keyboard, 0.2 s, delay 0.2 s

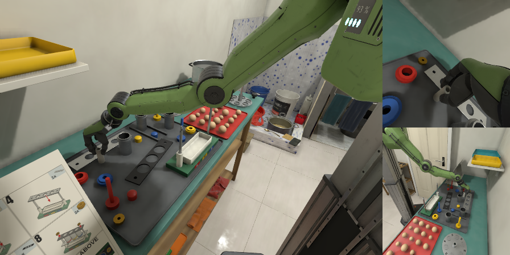R -294 488 559, 0 100 0, -97 0 25, 14, tips 14 32 124, 24 60 126, 6 61 125, -10 40 61. Base. Camera 545, 4 55 84, 100 -7 0

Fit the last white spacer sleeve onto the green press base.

> r20 x14 ring 0 1 -1
